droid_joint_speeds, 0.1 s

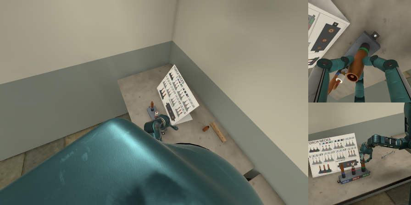R joints -63 -12 123 -42 -80 -110, 295 232 128, 20 20 -96, -98 12 -17, 23, tips 0 -23 151, 14 8 149, -17 10 152. Torso joints 836. Base. Camera 74 53 867, 34 40 -85, 76 -65 0

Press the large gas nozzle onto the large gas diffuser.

[0.00, 0.00, -0.04, -0.01, 0.03, 0.03, 0.97, 0.000, -0.190, 0.080, 0.180, 0.110, 0.120, -0.220, 0.130, 0.140, 0.000, 0.000, 0.000, 0.00]
